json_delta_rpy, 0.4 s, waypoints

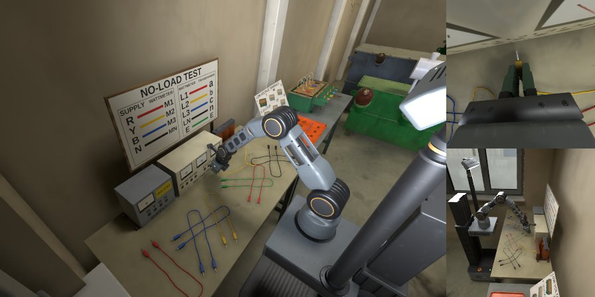R 596 -35 60, 38 0 -93, 0 -100 0, 11. Base. Camera 67 616 872, 47 -63 -62, -79 -61 2

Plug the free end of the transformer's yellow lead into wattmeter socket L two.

{"arm": {"position": {"x": 8.3, "y": -6.0, "z": 1.2}, "grip": 0.00}}
